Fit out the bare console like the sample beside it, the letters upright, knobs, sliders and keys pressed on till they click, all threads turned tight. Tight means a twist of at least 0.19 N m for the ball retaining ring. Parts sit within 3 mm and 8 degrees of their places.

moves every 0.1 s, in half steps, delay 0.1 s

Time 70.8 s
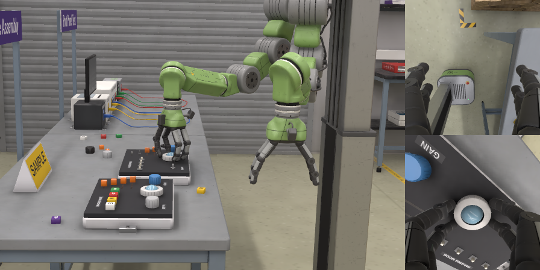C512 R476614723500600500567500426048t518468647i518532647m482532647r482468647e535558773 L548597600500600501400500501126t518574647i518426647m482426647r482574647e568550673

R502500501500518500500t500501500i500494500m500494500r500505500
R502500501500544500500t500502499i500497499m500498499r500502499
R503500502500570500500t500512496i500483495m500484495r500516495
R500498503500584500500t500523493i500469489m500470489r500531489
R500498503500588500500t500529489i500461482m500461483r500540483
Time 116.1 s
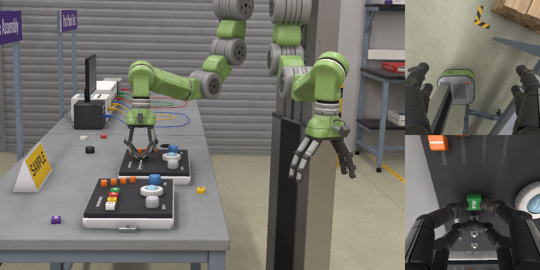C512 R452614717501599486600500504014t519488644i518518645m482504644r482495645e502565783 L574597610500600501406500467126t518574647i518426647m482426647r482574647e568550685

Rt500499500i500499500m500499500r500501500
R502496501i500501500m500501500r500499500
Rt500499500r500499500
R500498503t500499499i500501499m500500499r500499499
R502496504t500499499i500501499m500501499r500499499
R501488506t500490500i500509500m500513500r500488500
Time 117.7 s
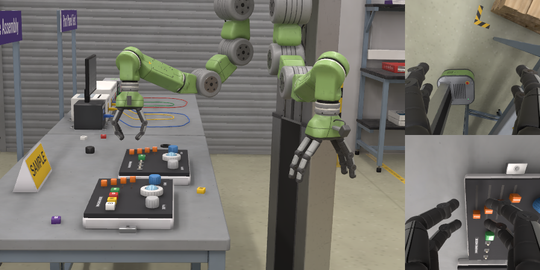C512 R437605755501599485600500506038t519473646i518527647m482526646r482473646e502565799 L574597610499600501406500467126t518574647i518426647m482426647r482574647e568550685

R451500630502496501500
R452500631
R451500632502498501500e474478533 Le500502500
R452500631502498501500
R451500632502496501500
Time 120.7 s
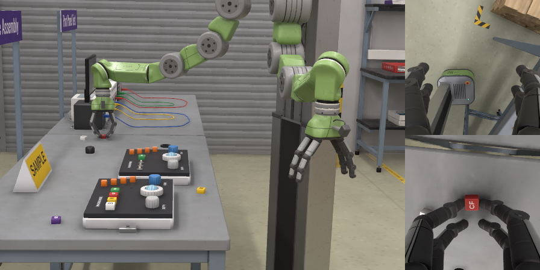C512 R403624844502599486599500515019t519482647i518517647m482516646r482487647e474553829 L574597611500600500406500467126t518574647i518426647m482426647r482574647e568550685

Rm500496500r500505500
Rm500495500r500505500
Rm500495500r500505500
Rm500495500r500505500
Rm500495500
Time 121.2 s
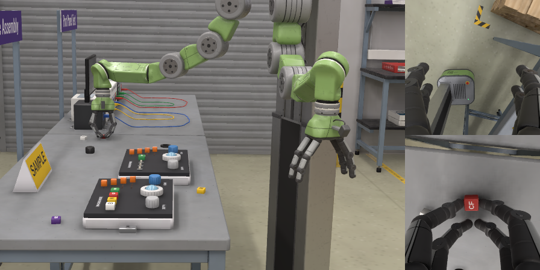C512 R403625844502599486599500515021t519480646i518517646m482509647r482494647e474553829 L574597611500600500406500467126t518574647i518426647m482426647r482574647e568550685

Rm500495500
Rt500517493i500476490m500477487r500524486
Rt499534482i500456471m500458466r500543464
Rt499543470i500446452m500449445r500552443
Rr500551444
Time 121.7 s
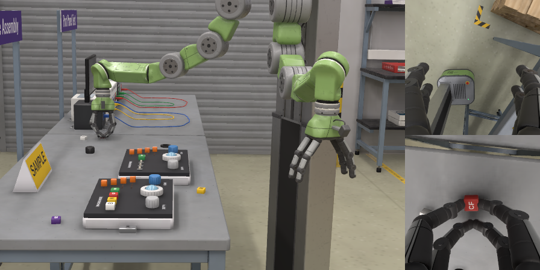C512 R403625844502599486599500515015t518484645i518515645m482505645r482496646e474553829 L574597611500600500406500467126t518574647i518426647m482426647r482574647e568550685

Ri500447452m500450447r500551445
R502496501t501540471
R502490501t501540472
R503478500
R505466494
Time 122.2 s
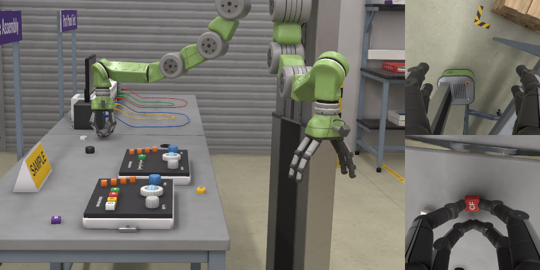C512 R403623844502599486599500515014t518485645i518515645m482505645r482496645e475552829 L574597611500600500406500467126t518574647i518426647m482426647r482574647e568550685

R510448475
R520438452500502500500
R531440423
R539452398500502500500
R546468382498502499500
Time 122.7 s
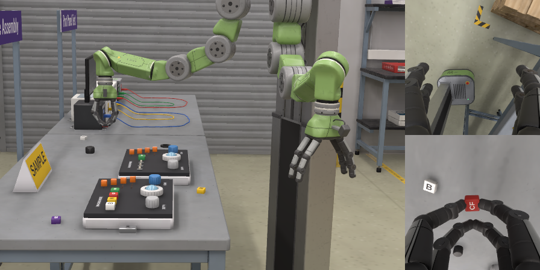C512 R408609829501599487599501514014t518485645i518515645m482505645r482496645e483555821 L574597611500600500406500467126t518574647i518426647m482426647r482574647e568550685

R548480376498504499500
R546490375
R545496377498502499500
R546498378497502498500
R548500376498504499500
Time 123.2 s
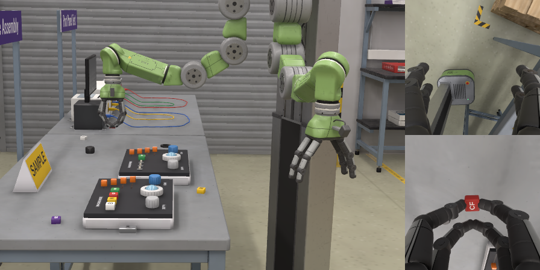C512 R420606798501599487599501511014t518485645i518515645m482505645r482496645e495560810 L574597610500600500406500467126t518574647i518426647m482426647r482574647e568550685

R546500378
R546500378498502499500
R546500378
R545500380498502499500
R545500380498504499500i499446451
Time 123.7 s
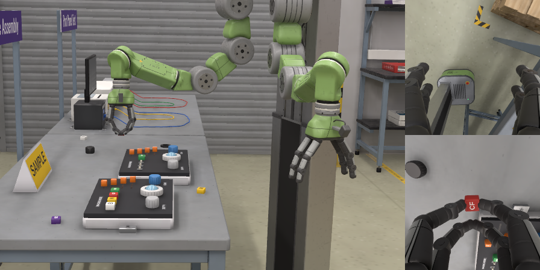C512 R432606766501599487600500509014t518485645i518515645m482505645r482496645e501563801 L574597610500600500406500467126t518574647i518426647m482426647r482574647e568550685

R546500378
R546500378497502500500
R545500380497502500500
R545500380497504500500
R544500381
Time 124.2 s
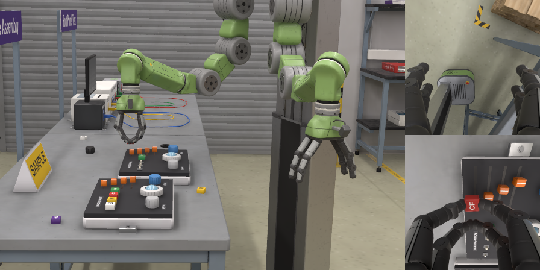C512 R444607734500599487600500506014t518485645i518515645m482505645r482496645e501563789 L574597610500600500406500467126t518574647i518426647m482426647r482574647e568550685

R540502391498502499500
R535504404498502499500
R528506424
R522508442497502500500
R516510465
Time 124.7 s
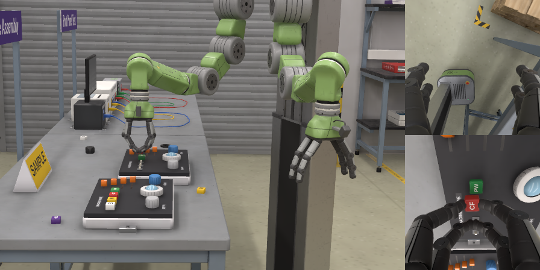C512 R452608710501599487600500504014t518485645i518515645m482505645r482496645e500561777 L574598610500600501406500467126t518574647i518426647m482426647r482574647e568550686

R508510481
R505506494
hold
hold
Rt500539473i499446451
Ri499446451
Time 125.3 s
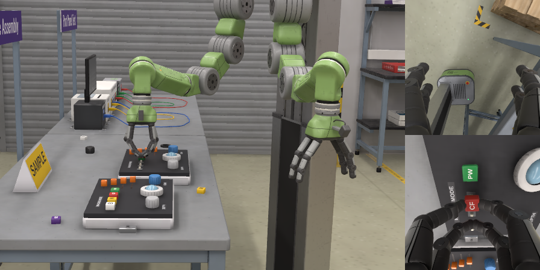C512 R453610707500599486600500504014t518485645i518515645m482505645r482496645e500561776 L574597610500600501406500467126t518574647i518426647m482426647r482574647e568550685

R499498504i499446451
Ri499446451
R499498504i499446451
Ri499446451
Ri499446451
Ri499446451
R500504503i498446451
R500512503i498446450
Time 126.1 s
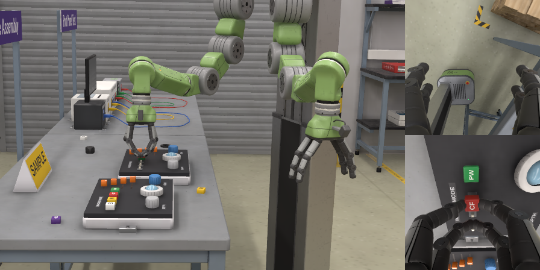C512 R453610708500599486600500504014t518485645i518515645m482505645r482496645e500561776 L574597610500600501406500467126t518574647i518426647m482426647r482574647e568550685

R500516503i498446450
R502516504i498446450
R502514504i498446450
R503514502i498446450
R502516501i498446450
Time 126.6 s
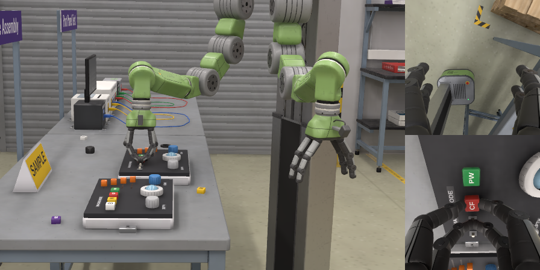C512 R453614708500599486600500504014t518485645i518515645m482505645r482496645e500562777 L574597610500600501406500467126t518574647i518426647m482426647r482574647e568550685

R500524503t501539473i498446451
R502530504i498446451
R502536504t500539472i500446453m500450448
R502532504
R502522504
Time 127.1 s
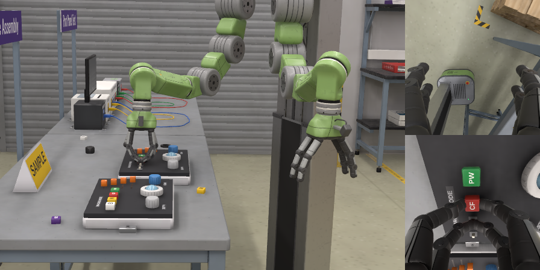C512 R453615708499599485600501504014t519485644i518515645m482505645r482497644e500562776 L574597611499600500406499467126t518574647i518426647m482426647r482574647e568550685

R502512504
R502498504
R502492504
hold
hold
